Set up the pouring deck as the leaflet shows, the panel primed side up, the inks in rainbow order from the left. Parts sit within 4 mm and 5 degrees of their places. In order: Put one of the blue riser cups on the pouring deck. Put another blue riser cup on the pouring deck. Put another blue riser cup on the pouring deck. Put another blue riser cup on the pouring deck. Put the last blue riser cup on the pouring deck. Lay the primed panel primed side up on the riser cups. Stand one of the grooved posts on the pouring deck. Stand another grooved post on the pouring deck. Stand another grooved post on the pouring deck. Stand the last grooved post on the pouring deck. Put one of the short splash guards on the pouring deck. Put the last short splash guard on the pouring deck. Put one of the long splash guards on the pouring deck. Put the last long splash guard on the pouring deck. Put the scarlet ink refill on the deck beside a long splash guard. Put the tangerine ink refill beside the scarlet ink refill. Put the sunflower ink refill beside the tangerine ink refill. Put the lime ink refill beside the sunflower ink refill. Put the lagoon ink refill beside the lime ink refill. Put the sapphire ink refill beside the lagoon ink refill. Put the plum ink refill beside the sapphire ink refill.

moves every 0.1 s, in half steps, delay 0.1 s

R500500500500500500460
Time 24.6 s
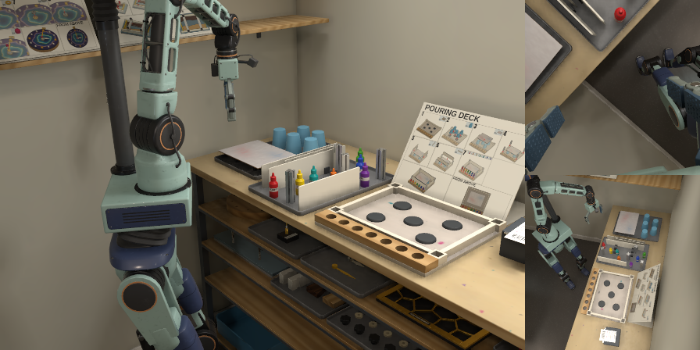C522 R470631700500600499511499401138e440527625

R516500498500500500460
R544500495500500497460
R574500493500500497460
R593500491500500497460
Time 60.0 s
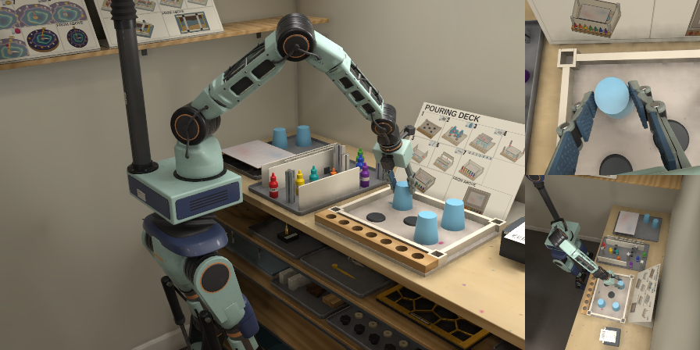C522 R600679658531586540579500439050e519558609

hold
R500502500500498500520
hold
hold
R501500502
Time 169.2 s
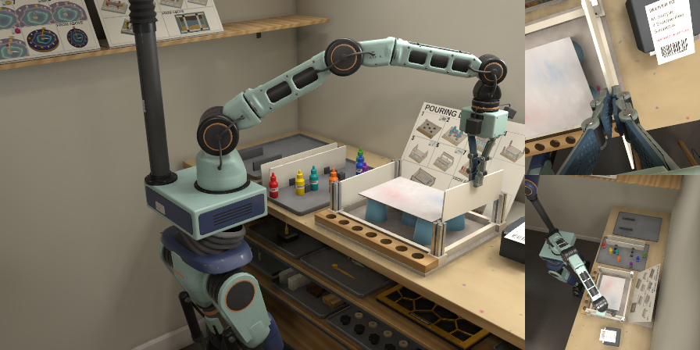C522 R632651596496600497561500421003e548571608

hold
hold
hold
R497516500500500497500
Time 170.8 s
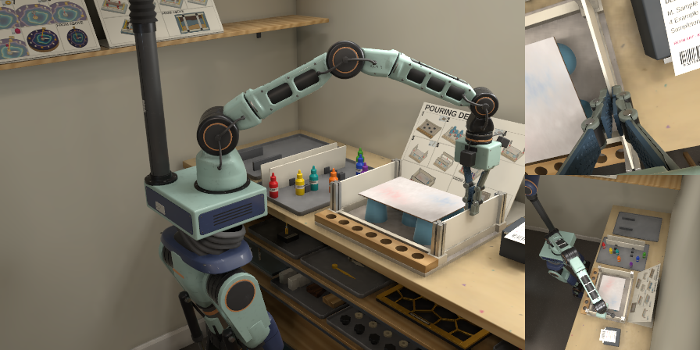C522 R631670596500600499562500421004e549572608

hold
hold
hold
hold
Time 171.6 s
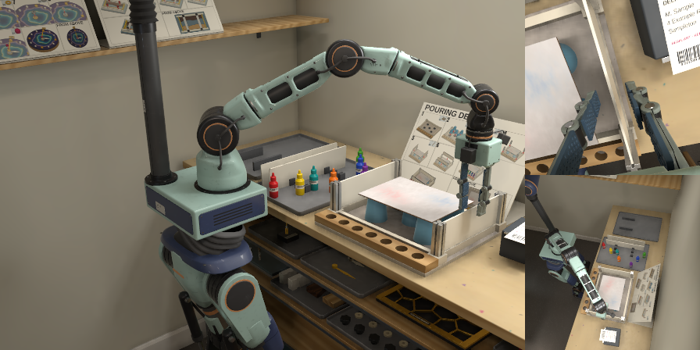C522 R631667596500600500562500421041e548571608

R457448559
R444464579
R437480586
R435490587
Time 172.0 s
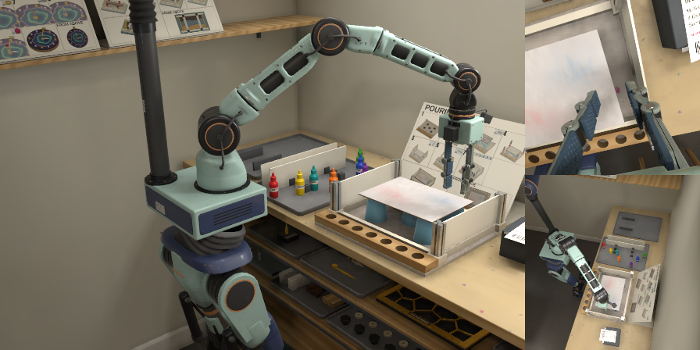C522 R621657609501600499562499421041e540559613

R435496587
R435498587
R435500585501502502500
R435500587e457474539
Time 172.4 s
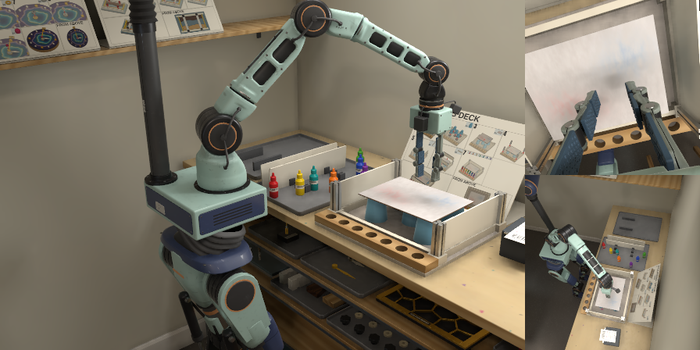C522 R607656628501600499561499421041e529549622

R435500587
R435500590
R437498586
R435500585
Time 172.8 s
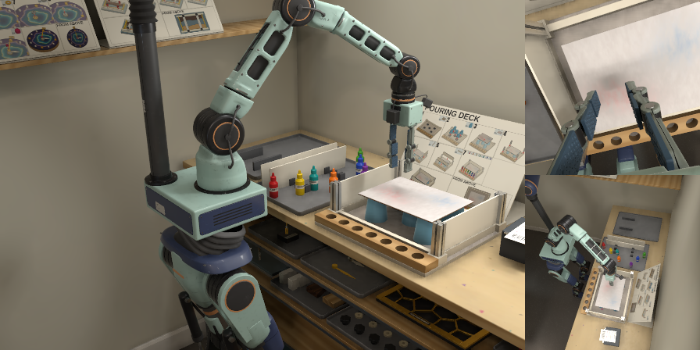C522 R593656647501600499561499421041e519543630

R435500585
R435500587
R437500586501502502500
R437500586
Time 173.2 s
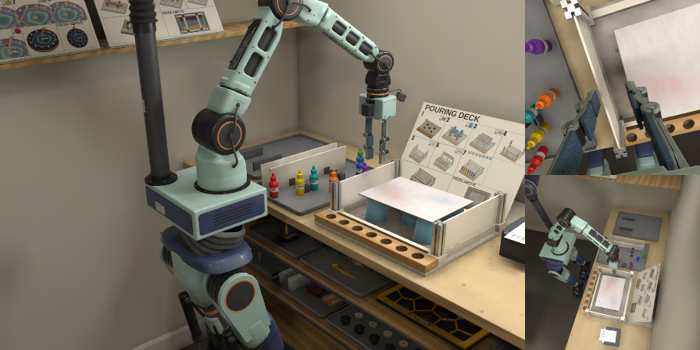C522 R579656666500600499561499421041e511540635

R435500587
R435500585
R435500587
R435500587
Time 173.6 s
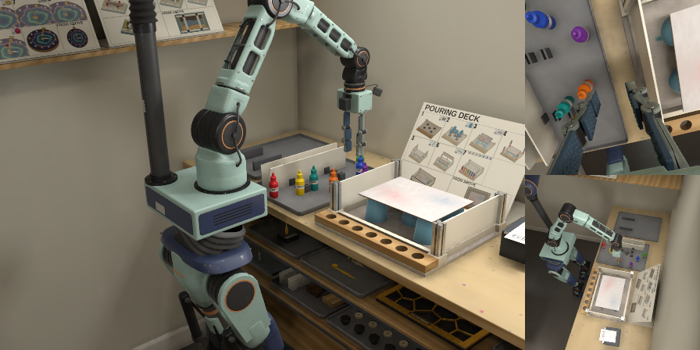C522 R565656685500600500560500420041e504539641

R433500588
R435502587
R437504586
R437510583
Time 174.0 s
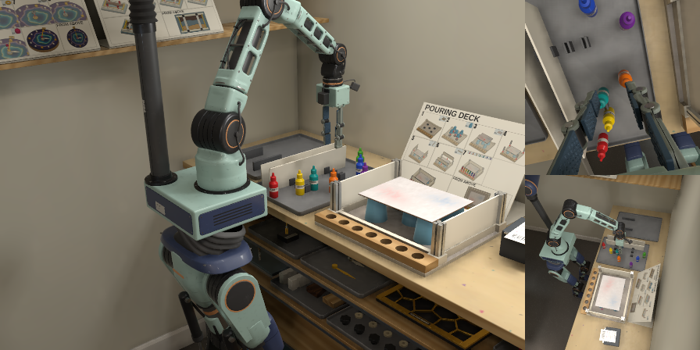C522 R550656705500600499560499420041e499541648

R435518585
R441534578501502502500
R448548571
R467556546
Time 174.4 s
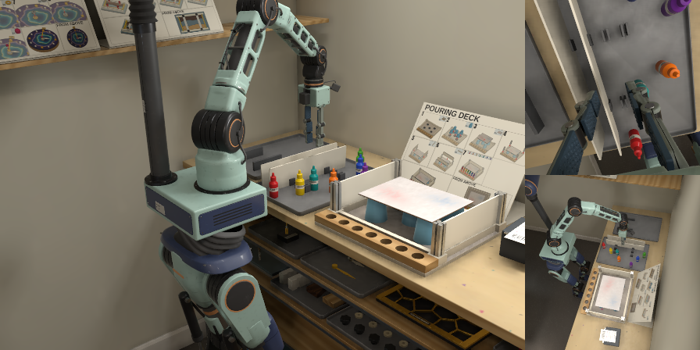C522 R537662722500600499559499420041e496546658

R485552521
R498530504
hold
hold
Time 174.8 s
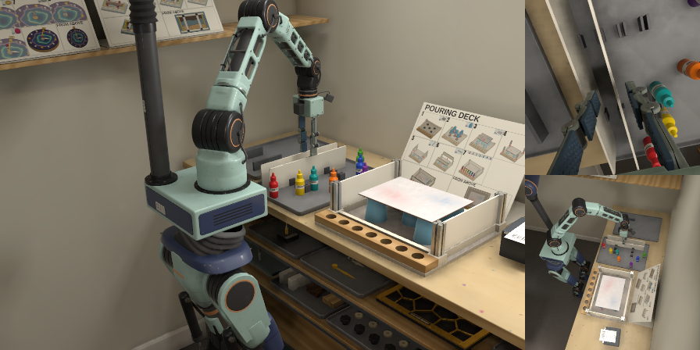C522 R534670727500600499559500420041e496551665

hold
hold
R505520496500500500477
R508538494
R506546495
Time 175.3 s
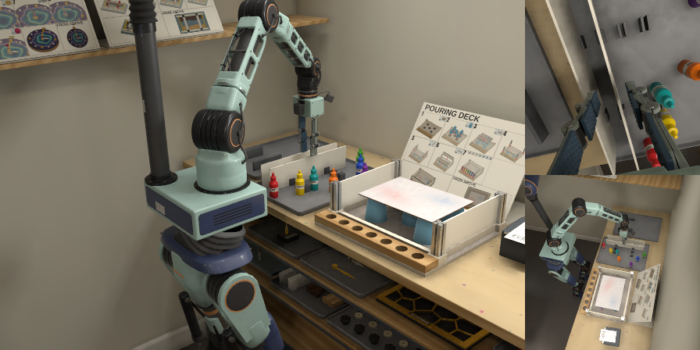C522 R534672726500600500559500420041e497551665

R502542499
R500526500
hold
hold
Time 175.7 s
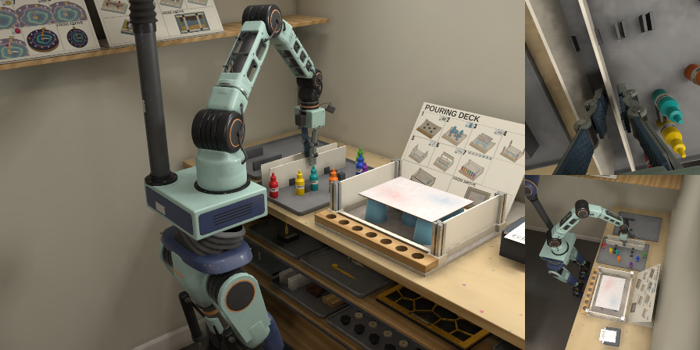C522 R535680726499600500559500420018e499555668

R500498500502500499482
hold
hold
hold
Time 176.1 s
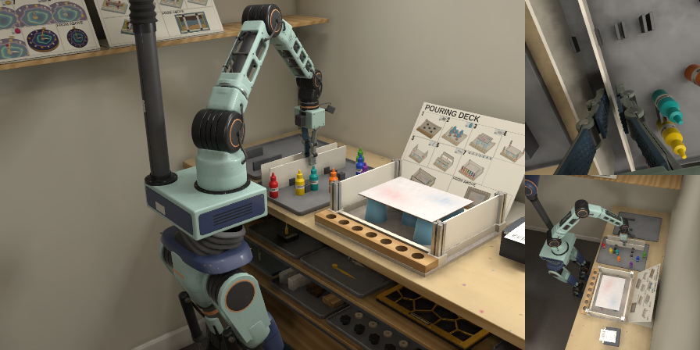C522 R535680726500600500559500420008e498555667

R502500499
hold
R502496499
R502474499
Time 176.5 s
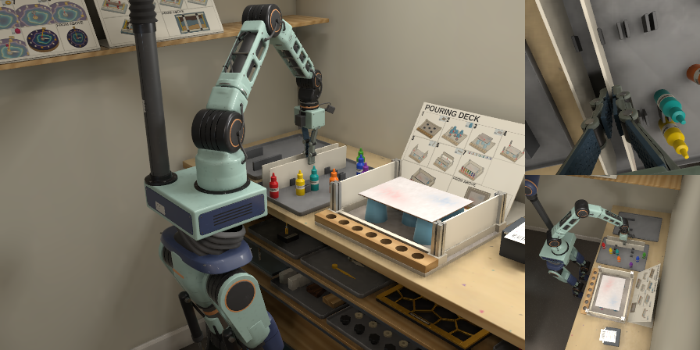C522 R535680726500600501560501420003e499555667

R502444499
R502416493499504498500
R505404486498506501500
R509402471498510501500
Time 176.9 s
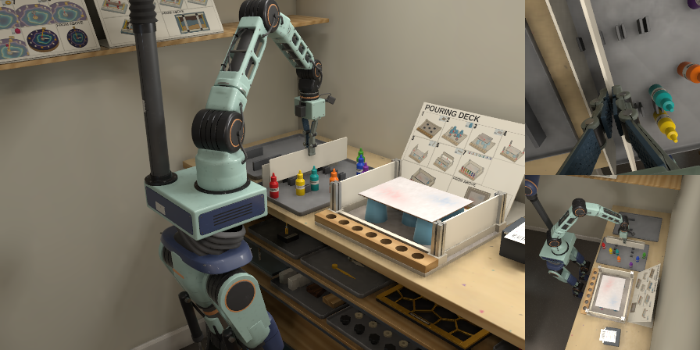C522 R535669725500600500558500419003e496550663

R516408454498514501500
R523426436498520501500
R529440422498526501500
R534458411498532501500
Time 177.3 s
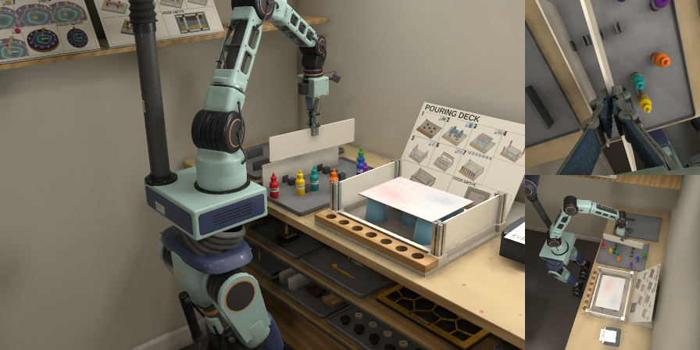C522 R539650716500600500550500413003e493540652

R533474409498534501500
R533488409498536501500
R532494412498534501500
R532498415498536501500
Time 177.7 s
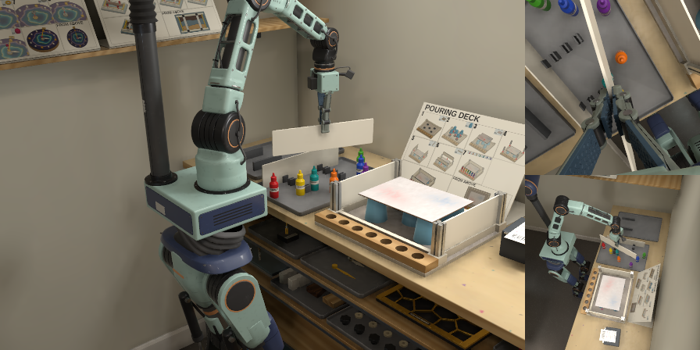C522 R546643696499600500526500403003e491534640

R530500419498536501500
R530500419498534501500
R530500419500536500500
R530500419500536500500
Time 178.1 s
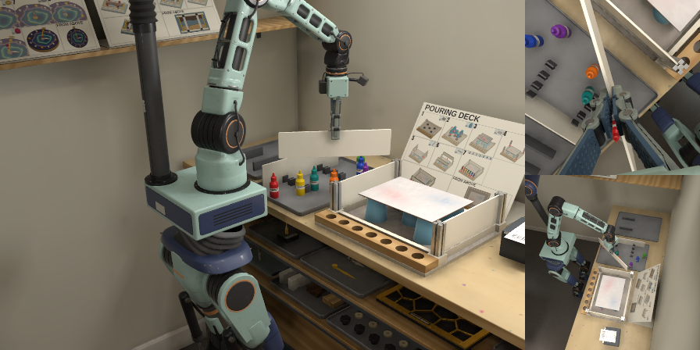C522 R552643678498600500500500400003e490531633

R528500420498536501500
R528500420500536503500
R531500420498536501500
R530498419498534501500
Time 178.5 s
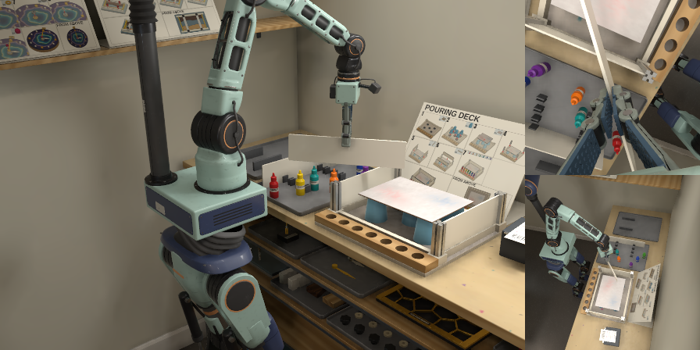C522 R558643660498600501472501404003e491529628

R528498417500534500500
R532500415500534500500
R534500411500536500500e514502495
R534502408498536501500
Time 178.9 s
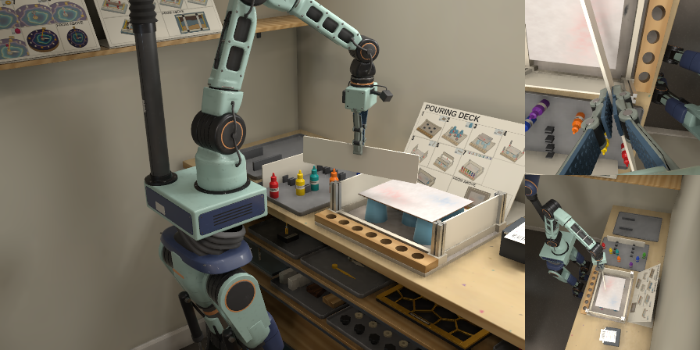C522 R565643642497600502448500415003e493529624

R535502405500532500500
R537504401500530500500
R533508406500528500500
R525518429497520500500
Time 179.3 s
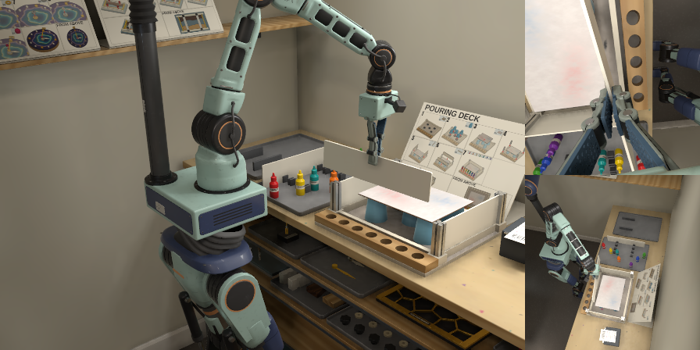C522 R573644621497600504428500431003e498530622

R515524459497510500500
R507518482499504498500
hold
hold
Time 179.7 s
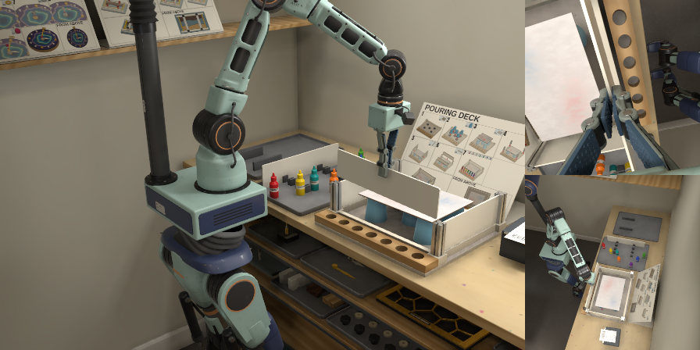C522 R577648611498600503421500438003e504533622

hold
hold
hold
R499500498
R498502494
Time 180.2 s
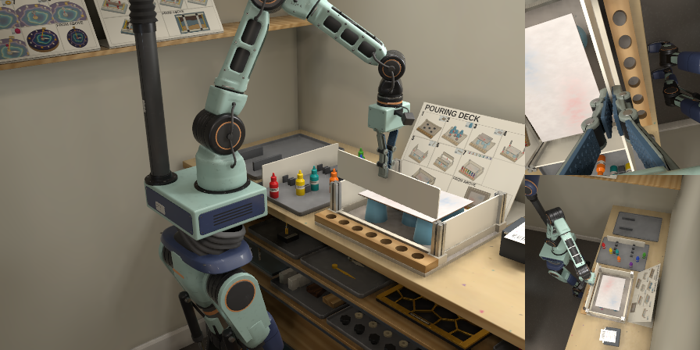C522 R577648611498600503421500438003e504533622

R498506494
R500510497
R500510500
R500510500
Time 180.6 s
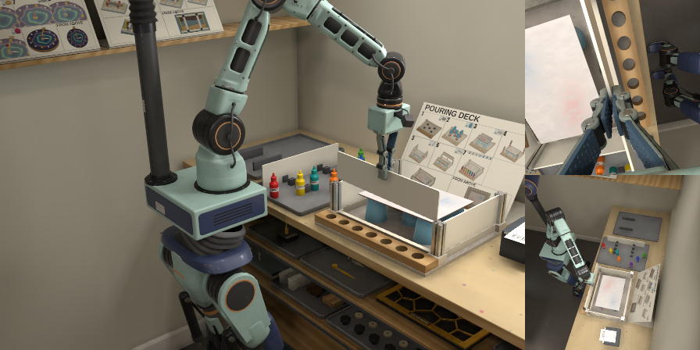C522 R576649610498600503421500438003e504533622

R499510498
R499512498
R500512500
R500510500
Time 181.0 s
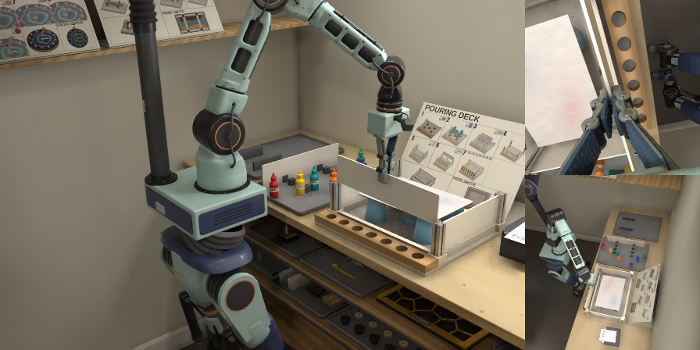C522 R576651610498600503421500438003e505533623

R500510500
R498510501
R498506501
hold
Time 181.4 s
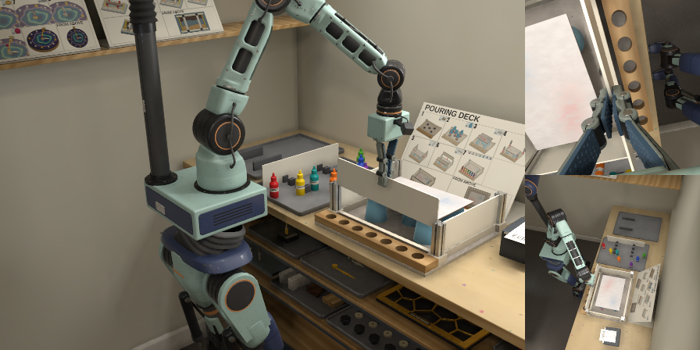C522 R576654610498600503421500438003e506534623

hold
R500516503497500500500
R500534503494500499500
R500544503493500498500
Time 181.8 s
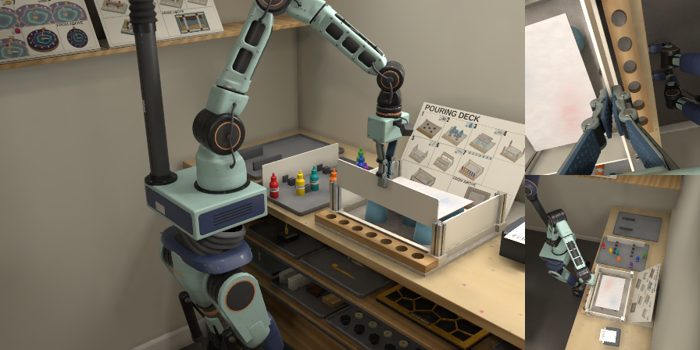C522 R576655610498600503421500438003e507534624

R500544503
R498544501
R500544500
R500540500
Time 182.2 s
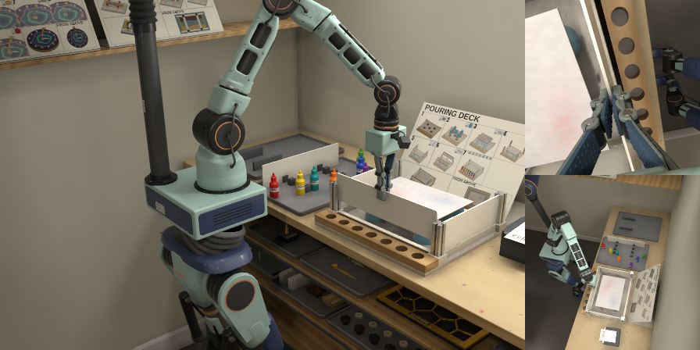C522 R576665611499600500421499438003e512538626

R500532500
R500518500
hold
hold
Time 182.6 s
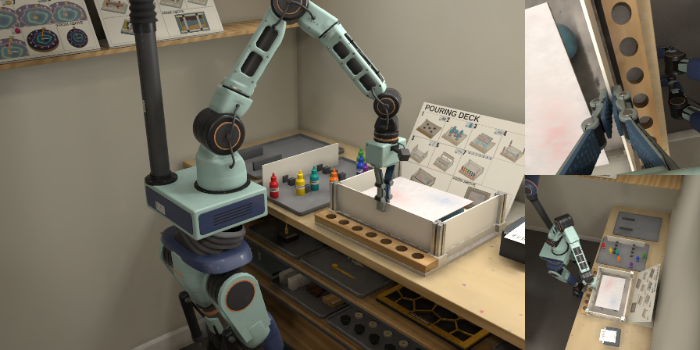C522 R576672611499600500421499438003e516540627

hold
R499500498500500500535
hold
hold
